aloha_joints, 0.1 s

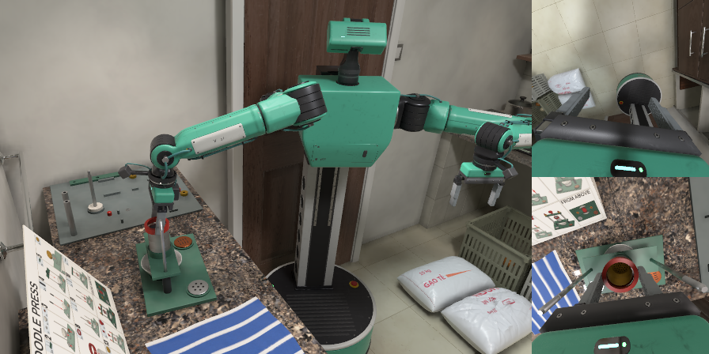R joints 113 -8 109 95 68 63 -8, 530 -598 179, 4 -17 -98, -96 -30 1, 63. L joints 84 68 -72 126 96 -101 58, 448 318 188, 0 0 -100, 0 -100 0, 110. Torso joints 684. Base. Camera 1448 -392 814, -88 7 -47, 7 100 3
[1.470, 1.192, -1.260, 2.202, 1.669, -1.767, 1.016, 1.00, 1.977, -0.134, 1.909, 1.663, 1.193, 1.100, -0.137, 0.57, 0.684, 0.000, 0.000, 0.000]

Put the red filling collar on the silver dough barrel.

[1.470, 1.191, -1.260, 2.202, 1.669, -1.768, 1.016, 1.00, 1.971, -0.132, 1.914, 1.664, 1.200, 1.094, -0.140, 0.48, 0.684, 0.000, 0.000, 0.000]
